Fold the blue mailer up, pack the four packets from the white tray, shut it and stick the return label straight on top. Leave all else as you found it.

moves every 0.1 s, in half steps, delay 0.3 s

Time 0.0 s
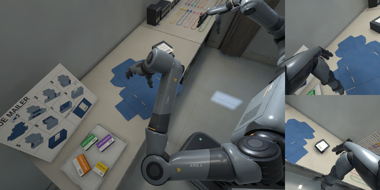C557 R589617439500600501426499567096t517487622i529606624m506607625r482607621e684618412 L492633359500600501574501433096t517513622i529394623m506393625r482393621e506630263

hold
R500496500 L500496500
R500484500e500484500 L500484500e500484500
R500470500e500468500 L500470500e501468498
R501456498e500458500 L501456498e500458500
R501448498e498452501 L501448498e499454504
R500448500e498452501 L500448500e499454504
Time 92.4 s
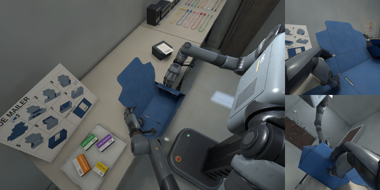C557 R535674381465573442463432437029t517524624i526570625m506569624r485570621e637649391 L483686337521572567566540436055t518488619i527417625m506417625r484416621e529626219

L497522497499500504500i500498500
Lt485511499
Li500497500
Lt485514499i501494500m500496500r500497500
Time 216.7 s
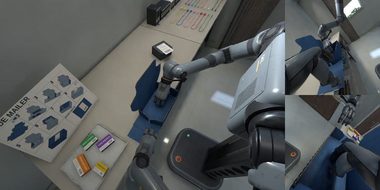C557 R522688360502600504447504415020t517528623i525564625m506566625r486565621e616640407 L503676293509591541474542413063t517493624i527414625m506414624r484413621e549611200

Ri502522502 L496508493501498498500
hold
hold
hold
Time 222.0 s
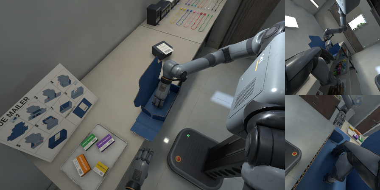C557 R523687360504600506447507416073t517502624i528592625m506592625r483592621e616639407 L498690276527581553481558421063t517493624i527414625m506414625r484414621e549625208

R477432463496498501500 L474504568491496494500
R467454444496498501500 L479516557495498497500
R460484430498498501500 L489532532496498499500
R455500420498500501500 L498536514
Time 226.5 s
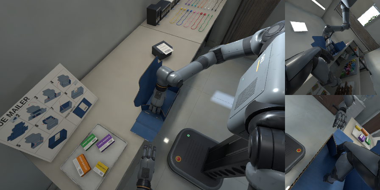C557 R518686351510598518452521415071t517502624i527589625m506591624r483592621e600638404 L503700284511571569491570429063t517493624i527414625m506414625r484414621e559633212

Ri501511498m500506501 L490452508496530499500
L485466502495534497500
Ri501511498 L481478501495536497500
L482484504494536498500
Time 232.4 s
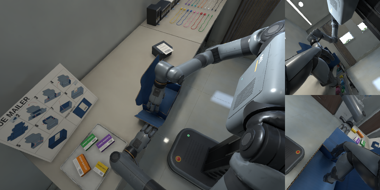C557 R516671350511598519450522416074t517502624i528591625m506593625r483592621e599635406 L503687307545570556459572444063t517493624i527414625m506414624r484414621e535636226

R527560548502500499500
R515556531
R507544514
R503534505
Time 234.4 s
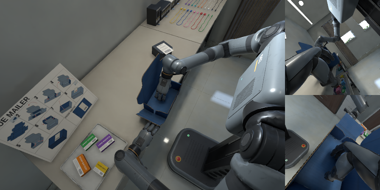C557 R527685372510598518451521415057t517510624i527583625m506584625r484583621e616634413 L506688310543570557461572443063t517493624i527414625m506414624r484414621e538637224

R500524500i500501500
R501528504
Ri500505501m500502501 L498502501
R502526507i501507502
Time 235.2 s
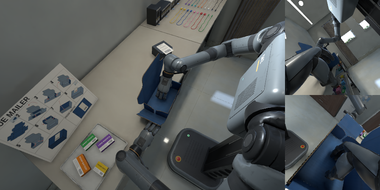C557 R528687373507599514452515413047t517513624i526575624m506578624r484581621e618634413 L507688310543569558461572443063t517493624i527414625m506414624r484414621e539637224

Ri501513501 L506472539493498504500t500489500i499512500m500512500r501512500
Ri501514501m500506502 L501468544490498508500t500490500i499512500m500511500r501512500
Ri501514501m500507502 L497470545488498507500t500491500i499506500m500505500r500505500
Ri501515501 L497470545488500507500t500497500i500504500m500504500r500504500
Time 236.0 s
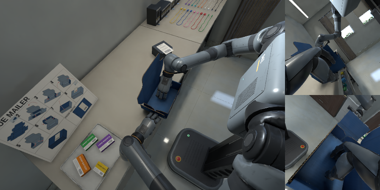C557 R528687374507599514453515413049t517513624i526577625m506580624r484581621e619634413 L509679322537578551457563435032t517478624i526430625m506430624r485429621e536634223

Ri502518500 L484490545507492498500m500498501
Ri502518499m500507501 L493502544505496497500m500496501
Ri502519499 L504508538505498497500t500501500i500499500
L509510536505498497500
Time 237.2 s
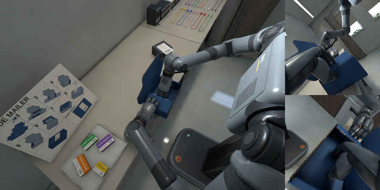C557 R528687374507599514453515413051t517513624i527579624m506582624r484581621e619634413 L508673342531573560465568435030t517476623i526430625m506429625r485430621e535640231

L502516509469502515500m500500501
L500514508467500516500m500501500
Rm500505503 L500512508467500516500m500502499
Ri502522499m500504503 L500512508469500517500m500503499
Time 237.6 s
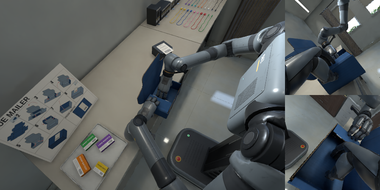C557 R528687374507599514453515413051t517513624i527579624m506582624r484581621e619634413 L509675342527581552461559429032t517476623i526429625m506426625r485429621e531637230

Ri502522498m500504502 L498512508469500517500
R500530500i502521498 L498514508469500517500
L498514508469500517500i500501500m500502499
L498518508471500515500
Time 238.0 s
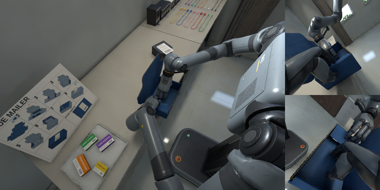C557 R528687374507599514453515413052t517513624i527582625m506582625r484581621e619634414 L510678343515595528455532417032t517477623i526429625m506428625r485429621e522630231

Rm500504501 L496522507478500513500
Ri502519498 L495524503485500509500
R500530500505502495500 L496524501491500504500
Ri502518498 L496524501496500501500m500501500
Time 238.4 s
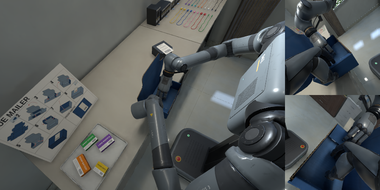C557 R528687374507599513453515413053t517513624i527582625m506582625r484581621e619634413 L510680344504600509453510412031t517477623i526429625m506429624r485429621e518629235

L496522501498500501500m500501501
L496520501
hold
Ri502517499m500503502 L494504500498500499500
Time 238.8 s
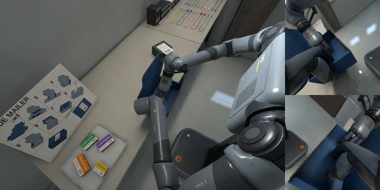C557 R528687374506599513453514413053t517513624i527582624m506582625r484581621e619634413 L510685344500600501453501412031t517477623i526429625m506429624r485429621e517630239

hold
L496504501
L494504498t500496500r501506500
Ri502516500 Li500499500
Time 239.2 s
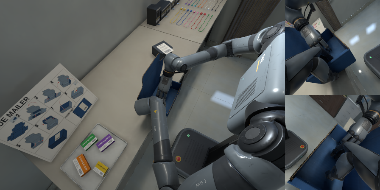C557 R528687374506599513453514413053t517513624i527582624m506581625r484581621e619634413 L510686344500600500453500412031t517477623i526429625m506429625r485429621e517631239

L492504498t500496500i500499500r501506500
Rm500504501 L493504496t500501500i500501500r500502499
R501530502 L491502496t501488497i499508499m500505499r500504499
L491502496t503474491i499516496m500509497r500506498
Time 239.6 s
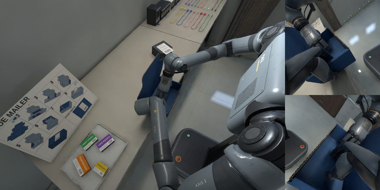C557 R528687374506599513453514413052t517513624i527582625m506581625r484581621e619634413 L510686344500600500453499412028t517474623i526429625m506430625r486432622e517631239

Ri501515499 L491502494t504465485i498521493m500512495r501507498
R500530500 L491502494t504468486r501508498
Ri501514499 L491502496i498520493m500513496
Lt504473488i499517494r500506498
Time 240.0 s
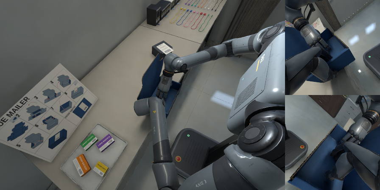C557 R528687374506599512453514413053t517513624i527583625m506582625r484581621e619634413 L509686343500600500452499412021t517469622i525432624m506431625r486432621e517630238

R503530503 Li499514495m500506499r500503499
Lt504475488i499515495m500507498
L498498506t504474487i499516495m500508498
Ri501514500 Lt504473486i499516494m500508497
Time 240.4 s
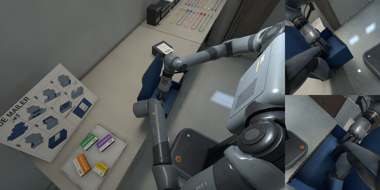C557 R528687374507599513453514413052t517513624i527581625m506581625r484581621e619634413 L508687341500600499453499412004t517460620i525440622m506439622r486439620e517630237

Lt504472486i499517494m500509497
Lt505471486
Ri501513500
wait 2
R501516502t500505500i500498500m500495500r501494500 Lm500510496
R501500502t500511500i499490500m500489500r501489500
R499478504t500512500i499489500m500488500r501488500
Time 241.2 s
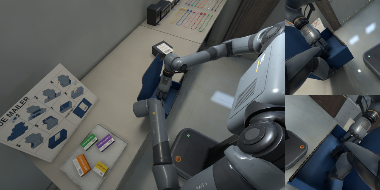C557 R528687374507599513452514413052t517513624i527582625m506581625r484581621e619634413 L508687342500600499453499412003t517461622i525441624m506441623r486440620e517630237

R497450505t500511500i499488500m500488500r501493500 L497500503
R493428504t500503500i499494500m500494500r501494500 L487500501
R489420503500504500500t500504500i499494500m500496500e483486510 L474500497500502500500
R486432496497516503500t500504499i500497499m500498499 L466500497500504500500t505472486m500511495
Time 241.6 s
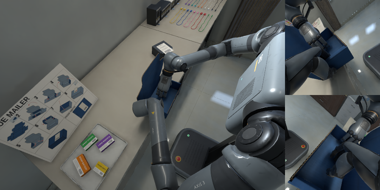C557 R528684375509599515452517414033t517523624i526573625m506571625r485570621e619633414 L508687342500600499453500412003t517461622i525441624m506440624r486440620e517630237

R487454488496526507500t501514496i499492498m500496498 L466500497
R489474485496532509500t500502499i500498499m500499499 L467500500500502500500
R492486483495534511500t500498501i500500501m500501501 L469500498500504500500
R492492481495536511500m500502501 L469500498
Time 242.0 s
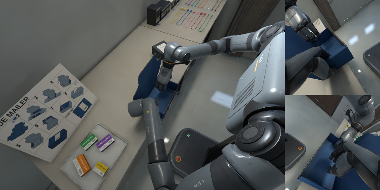C557 R526668375507599513445515418021t517528623i525566624m506565624r486566621e616631416 L502687342500600500451500413003t517460622i525441624m506440624r486439620e515629238

R493496480495536511500 L466500497499502502500m500511494
R493498480497534512500t500499500 L466502497500502500500
R493500480497534512500 L469500498500502500500
R494500476495536511500 L482500499
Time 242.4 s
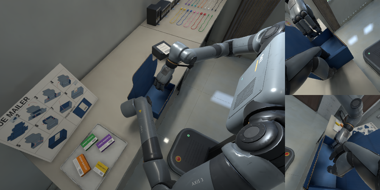C557 R523665371502600508424507435020t517529624i525565625m506565625r486566621e620634414 L495686342500600500449500414003t517460622i525441624m506440624r486439620e513627241

R492498475495536511500
R493498471496536509500
R491500471496536507500 Lm500512494r500502500
R490500466494536507500 L500500500
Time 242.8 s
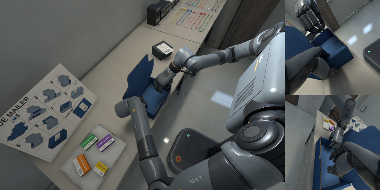C557 R521664366496600505410498457020t517528623i525565625m506566625r486566621e625640407 L490686341500600500448500415003t517460622i525441624m506441623r486440620e511627243

R491500464494536507500
R491500463495536505500 L500500500500502500500
R490500458495536505500
R488500458495536505500
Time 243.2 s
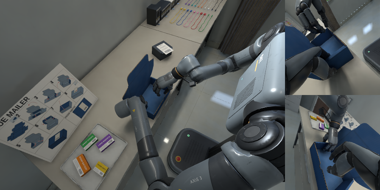C557 R519664358490600502401491488020t517528623i525565625m506566625r486566621e625649394 L490686341500600500448500414003t517461622i525441624m506441623r486440620e511627243

R487500455495536505500 Lt504473487i499516493m500512493r500503499
R484504452495536503500
R481506447497534505500e466508450
R477508444497528505500e456498480
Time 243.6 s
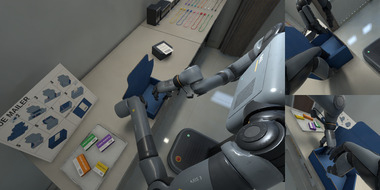C557 R517664350488599500402488512020t517528623i525565625m506566625r486566621e623653384 L490686341500600500447500415003t517461622i525441624m506441623r486440620e511627243

R474512448497524505500e445494498
R473516452497520505500e452496485
R474514456499516504500
R485506471499510502500
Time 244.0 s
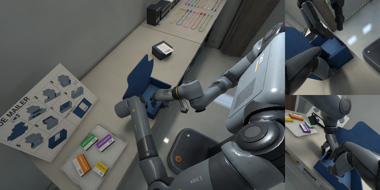C557 R512665338484599501408485536020t517528623i525565625m506566625r486566621e616655374 L490686341500600500447500415003t517461622i525441624m506441623r486441620e511626243

R497502489
Lm500513493
hold
hold
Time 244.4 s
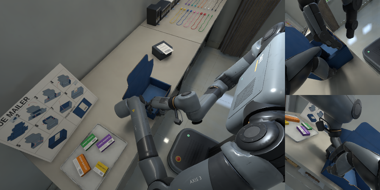C557 R508668330482598502413483545020t517528623i525565625m506566625r486566621e607654369 L490687341500600500447500415003t517461622i525441624m506441623r486441620e511627243

hold
L501498498
R502498499 L503498497
hold
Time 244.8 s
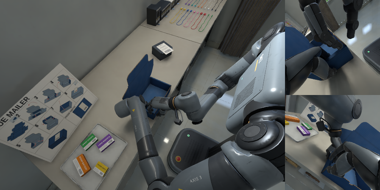C557 R508668330482598501412483545020t517528623i525565625m506566625r486566621e607654369 L490687341500600500447500415003t517461622i525441624m506441623r486441620e511627243

R501500498
hold
hold
R499510502500498500500 Lt504476489i499513494m500513492
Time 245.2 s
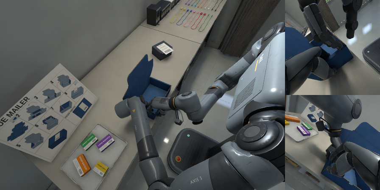C557 R508668330482598501412483545020t517528623i525565625m506566625r486566621e608654369 L490686341500600500447500415003t517461622i525441624m506441623r486441620e511626242

R499518504500496500500 Lt503481492i499511496m500512493r500501500
R499520502 L500500500t502484494i500509497m500510494
R500516500499498502500 L500502500t502486495i500507498m500509495
R500512500 Lt502488496m500508496
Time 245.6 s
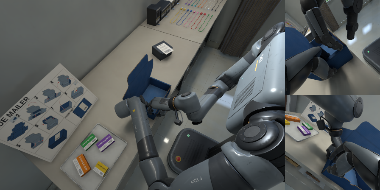C557 R508669330482598501412483544020t517528623i525565625m506566625r486566621e608654369 L490686341500600500447500415003t517461622i525441624m506441623r486441620e511626242

R500512500 L500502500i500506498m500507496
R500516500 L500504500t501488496i500505498r499500500
R502520501 Lm500506497
R502524501m500501502 L500504500t501489497
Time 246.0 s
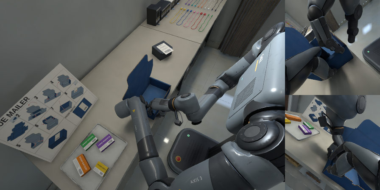C557 R508672330481598501412482543020t517528623i525565625m506565624r486566621e609654370 L490687341500600500447500415004t517462622i525441624m506441623r486441620e511626242

R502526501 Li500505499
R502526501
Rm500501503
Rm500501504 Li500505498
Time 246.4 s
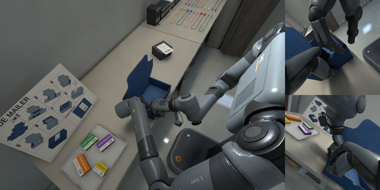C557 R508672330479598501412480543020t517528623i525565625m506565623r486566621e610654371 L490687341500600500447500415005t517462622i525440624m506441623r486441620e511627243

Li500505498
Lt502490496
Rm500502504
Rm500502505
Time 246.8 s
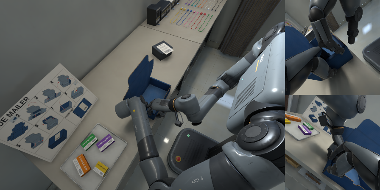C557 R508672330479598502412480543020t517528623i525565625m506565623r486566621e610654371 L490687341500600500447499415005t517462623i525440624m506441623r486441620e511627243

hold
Lt501489497m500507497
Rm500503504
hold
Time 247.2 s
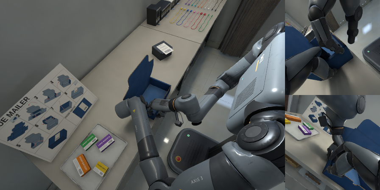C557 R508672330478598502412480543020t517528623i525565625m506564624r486566621e610654371 L490687341500600500447499415005t517462622i525440624m506441623r486441620e511627243

R502526501t500498500i500502500m500506504r500502500 Lt501491498i500504499m500505498
R504512499t500493500i501507499m500513503r499507500 Lt500497499i500502500m500502499
R508494500498500493500t500487500i501513500m500520503r499511500 Lt500501500i500499500m500499500
R514472510498498493500t500483500i502516500m500527501r499515500 Lr500498500
R521452524499494496500t500485500i501514500m500520498r499513500e505496522 L500502500t500502500i500498500m500498500r500497500
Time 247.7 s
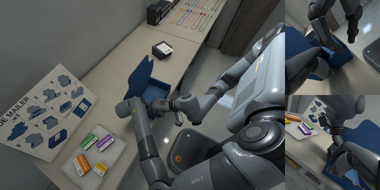C557 R508672330479598502412480543022t517527623i525566625m506565625r486567621e610654371 L490687341500600500447499415005t517462623i525440624m506441623r486441620e511627243

R521462545500482492500i501509500m500505497r499510500e504488555 Lt500502500i500497500m500498500r500497500
R514482564502472486500m500497498e507484568 Lt500507500i501494500m500494500r500495500
R510492573500468484500m500495499e511484567 Lt500513500i501489500m500488500r499489501
R506494572500466484500 L498498501t500518500i501485500m500483501r499485501
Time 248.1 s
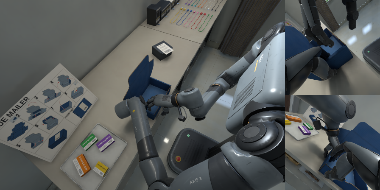C557 R512665333483598500410484540061t517510624i527583625m506592626r484583621e611654372 L490687341500600500447500415009t517464623i525438624m506439623r486438620e511627242

R507494568502466484500 L497480497500496500500t500520501i502482501m500482502r499486501
R507496568502466484500 L496458493500494500500t500517501i501486501m500486501r499487500
R505504567502468484500 L498438493500496500500i501492500r499490500
R500514562502468486500 L498426493500498500500
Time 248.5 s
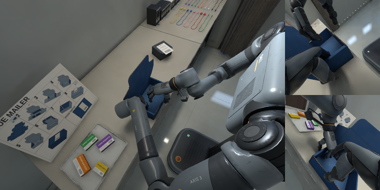C557 R514664349495600499401495516063t517507623i527586625m506587624r484586621e613651387 L490686341500600500448500415038t517479623i526425624m506425624r485426621e511627242

R498534553501470488500 L489434479509494496500
R497556543501476490500 L481450460517490492500
R498580524500486494500 L474470440524488488500
R498590506 L470486432529486485500
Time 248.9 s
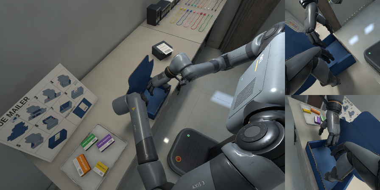C557 R515665363506600501401506491063t517507624i527586625m506587624r484586621e614646398 L489672339500600501451501413062t516492624i527414625m506414625r484414621e510622239

R502574499 L466494431531486485500
R501548498 L461496436531486485500
R502532499 L442500460528490487500
R502526501 L423506488528494487500
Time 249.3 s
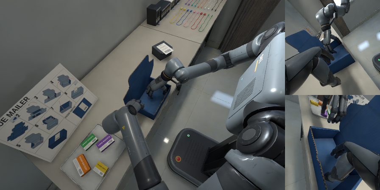C557 R515683368511599501402511482063t517507624i527586625m506587624r484586621e617645401 L484666327508598520460522411062t516493624i527414625m506414625r484414621e516619226

R499520502 L410512512526498488500e468528566
L409514526523500490500e454520583
L423512540519502492500
Ri500503500m500502501 L451512547514502495500
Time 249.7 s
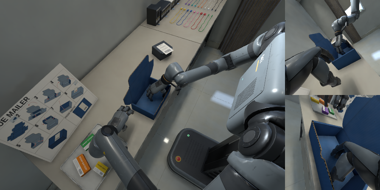C557 R515687367509600501402509482061t517507624i527585625m506585624r484586621e619646399 L470666321515589542469545416063t516493624i527414625m506414625r484414621e521623224

L486508552507500498500
Ri500504500m500503501 L514504549
Ri500505500 L516502533
Rm500504501 L505502512
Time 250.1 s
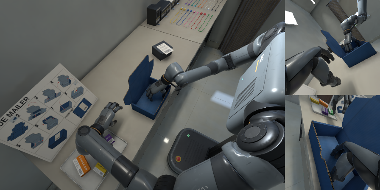C557 R514688367508600501402508482060t517507624i527584625m506584624r484586621e620646399 L457668330520582553470557423063t516493624i527414625m506414625r484414621e512627243

hold
Ri500505500m500504502
L498502501
hold
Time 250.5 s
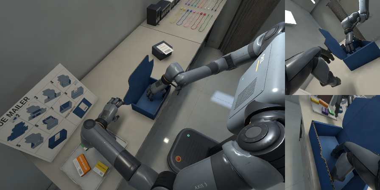C557 R515688367508600501402508482061t517507624i527584624m506585624r484586621e620646399 L460668335520582553471557423063t516493624i527414625m506414625r484414621e512628245

Ri500505500 L497502503
Rm500505502 L497504505
Ri500505501
L497502503
Rm500506502
hold
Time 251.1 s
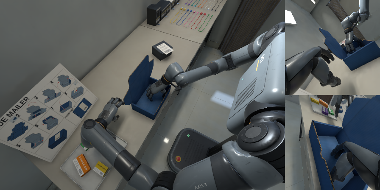C557 R515687367508600501402508482062t517507624i527586625m506585624r484586621e620646399 L460668336520582553471557423063t516493624i527414625m506414625r484414621e512629245

R501520502
R501526502i500504499m500506501
R501530502 L503502497
Rm500507501 L522504487
R503530503 L536502480500498500500
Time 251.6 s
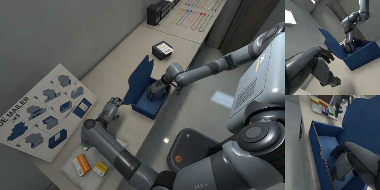C557 R515687367507600501402507482061t517507624i527586625m506585625r484586621e620646399 L460668336520582553471557423063t516493624i527414625m506414625r484414621e512629246

Ri501506500m500509502 L544500481500494500500e536504443
L547498485498488499500e539500436
Rm500510502 L549494494494480498500e545494431
L549490502490474499500i500498500
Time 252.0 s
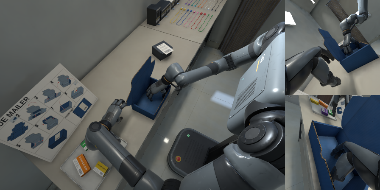C557 R514688367506600501402506482061t517507624i527585624m506584624r484586621e620646398 L466668333519582553472557423062t516493624i527414625m506414625r484414621e515630240

Rm500511502 L546488512485472502500
L546488520485476502500i500496500
Ri501507500m500511502 L555490529487480503500
Rm500512502 L560494532491484502500i500495500
